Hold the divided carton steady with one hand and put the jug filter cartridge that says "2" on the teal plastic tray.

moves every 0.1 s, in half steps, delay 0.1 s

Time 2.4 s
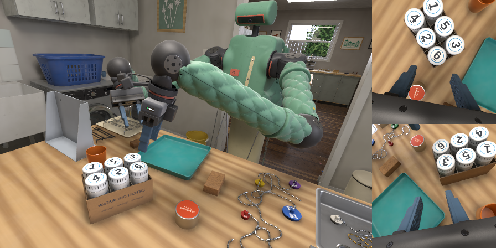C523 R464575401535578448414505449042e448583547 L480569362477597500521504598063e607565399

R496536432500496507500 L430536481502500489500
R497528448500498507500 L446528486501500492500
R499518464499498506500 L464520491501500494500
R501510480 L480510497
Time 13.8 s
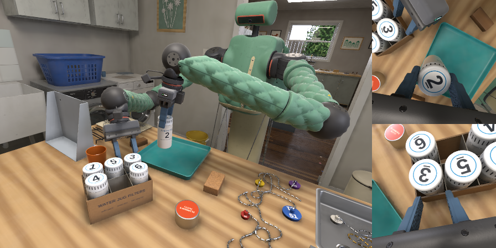C523 R463597382531581451416500446042e457585532 L491571405485599502522501597051e619553392

L529558558
L523560543
L516554530
L511550519
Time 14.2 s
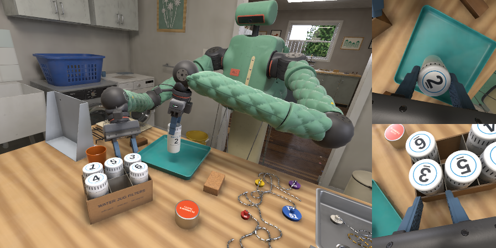C523 R463597382531581451416500446042e457584532 L497584417486599503522500598051e625561393

L505538511
L503530508
L501518504
hold
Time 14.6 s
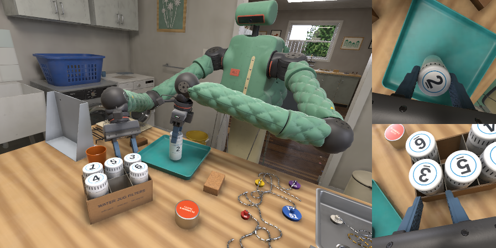C523 R463597382531581451416500446042e457584532 L499593420486599503522500598051e628566394

L501500502
hold
hold
hold
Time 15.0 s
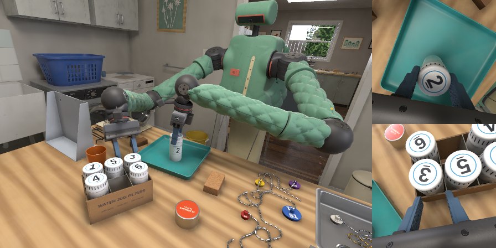C523 R463597382531581451416500446042e457584532 L499594420486599503522500598051e628566394

hold
hold
L501500502500500500529
hold
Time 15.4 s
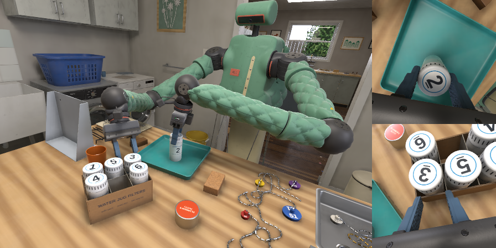C523 R463597382531581451416500446042e457584532 L499594420486599503522500598051e628566394

hold
hold
R503500500
R501490504 L501484504
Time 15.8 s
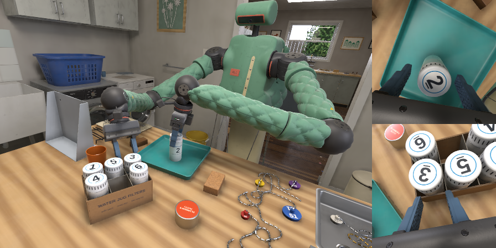C523 R463597382531581451416500446042e457584532 L499595420486599504522500598080e628566394

R498478511 L502468503
R493460522 L503450505495498503500
R490446531498500501500e492492506 L506438505490498507500
R488438542497500502500 L511428509485498513500
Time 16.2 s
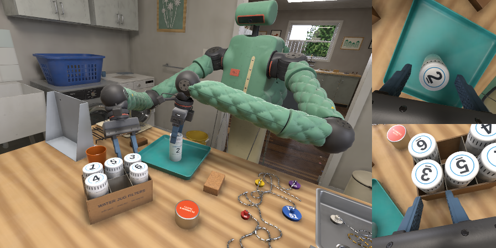C523 R463595383532581451416500446042e456583533 L499591420486599503522500598080e628564393

R493438552494500502500 L518426512478496518500
R492444555494500502500 L523432515477496519500
R493452552494500502500 L525442519477496516500
R496466542 L523460515482496513500
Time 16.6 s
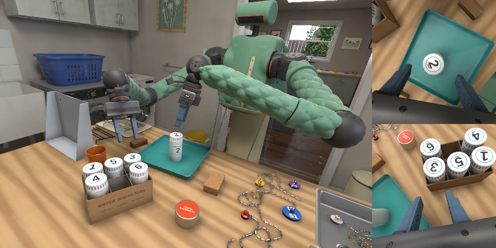C523 R461581394530580448416496446042e450582541 L503575422473596488518517597080e632558391

R498476531498500501500 L518472512487498509500
R498486518 L511484509493500505500
R501494509
hold
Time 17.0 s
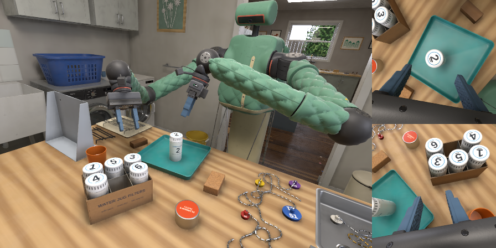C523 R460576400529579446416494447042e447582546 L507569424467592478515528595080e636555390

hold
hold
hold
hold
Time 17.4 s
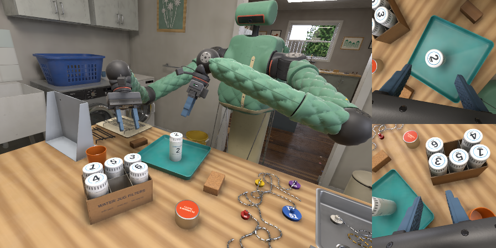C523 R460576401529579446416495447042e447582547 L507569424467592478515528595080e636555390

hold
hold
hold
hold
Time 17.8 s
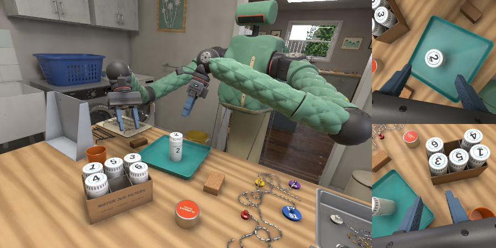C523 R460576401529579446416495447042e447582547 L507569424467592478515528595080e636555390

hold
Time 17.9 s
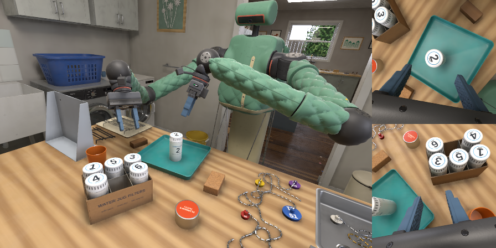C523 R460576401529579446416495447042e447582547 L507569424467592478515528595080e636555390

hold
hold
hold
hold
hold
hold
hold
hold
hold
hold
hold
hold
hold
hold
hold
hold
hold
hold
hold
hold
R501496502
done
